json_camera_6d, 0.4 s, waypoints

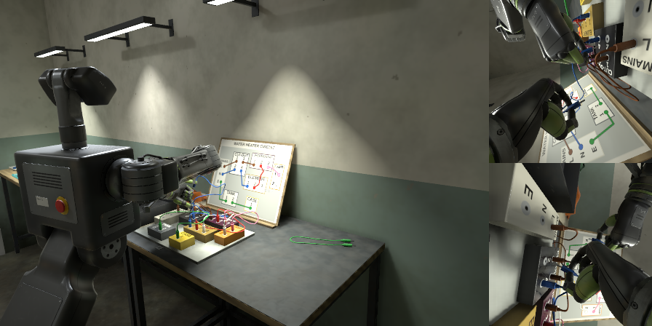R -219 184 1425, 80 54 27, -12 -30 95, 0, tips 18 35 107, 19 56 108, 6 45 62, -10 43 56, -22 42 51. L -220 92 1530, 84 32 45, -45 -6 89, 0, tips 18 -35 106, 19 -56 108, 7 -45 63, -10 -43 56, -22 -42 51. Base. Camera 564, -4 -98 -21
{"right": {"position": [-0.219, 0.184, 1.425], "rotation": [-0.588, 0.789, 0.175, -0.122, -0.300, 0.946], "gripper": 0.000, "thumb": [0.018, 0.035, 0.107], "index": [0.019, 0.056, 0.108], "middle": [0.006, 0.045, 0.062], "ring": [-0.010, 0.043, 0.056], "little": [-0.022, 0.042, 0.051]}, "left": {"position": [-0.220, 0.092, 1.530], "rotation": [-0.313, 0.945, -0.097, -0.453, -0.058, 0.890], "gripper": 0.000, "thumb": [0.018, -0.035, 0.106], "index": [0.019, -0.056, 0.108], "middle": [0.007, -0.045, 0.063], "ring": [-0.010, -0.043, 0.056], "little": [-0.022, -0.042, 0.051]}, "base": [0.000, 0.000, 0.000]}

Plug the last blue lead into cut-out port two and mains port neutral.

{"right": {"position": [-0.218, 0.193, 1.426], "rotation": [-0.589, 0.789, 0.175, -0.122, -0.301, 0.946], "gripper": 0.000, "thumb": [0.019, 0.045, 0.102], "index": [0.021, 0.047, 0.103], "middle": [0.006, 0.045, 0.062], "ring": [-0.010, 0.044, 0.056], "little": [-0.021, 0.042, 0.051]}, "left": {"position": [-0.220, 0.092, 1.530], "rotation": [-0.315, 0.944, -0.097, -0.453, -0.060, 0.890], "gripper": 0.000, "thumb": [0.018, -0.044, 0.103], "index": [0.020, -0.047, 0.102], "middle": [0.007, -0.044, 0.063], "ring": [-0.011, -0.043, 0.056], "little": [-0.021, -0.041, 0.051]}, "base": [0.000, 0.000, 0.000]}
